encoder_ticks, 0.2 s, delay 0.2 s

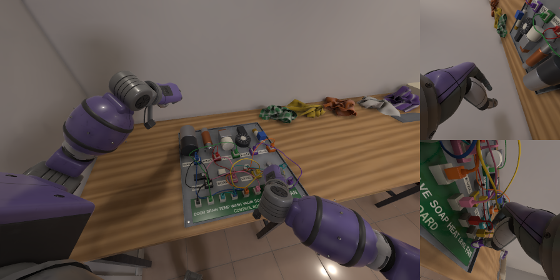R joints 54 38 -84 115 -14 -88 34, 447 -160 909, 39 -66 -65, 87 50 1, 10, tips 15 29 124, 15 65 126, 6 43 75, -10 40 66. L joints 36 49 -10 123 28 -75 -23, 518 325 1122, 49 54 -68, -78 63 -7, 13, tips 15 -27 125, 15 -67 125, 7 -43 74, -10 -40 66. Torso joints 517. Base. Head 18 46. Camera 106 24 1414, 66 21 -72, 30 -95 0
2664,2485,1097,3355,1890,1042,2435,10,15,29,124,15,65,126,6,43,75,-10,40,66,2461,2600,1929,3444,2365,1198,1786,13,15,-27,125,15,-67,125,7,-43,74,-10,-40,66,517,0,0,2048,2250,2569

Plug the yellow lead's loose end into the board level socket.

2665,2485,1098,3355,1892,1040,2434,3,14,33,125,15,58,126,6,43,75,-10,40,66,2461,2600,1929,3444,2364,1198,1787,13,15,-27,125,15,-67,126,6,-43,74,-10,-40,66,517,0,0,2048,2248,2569
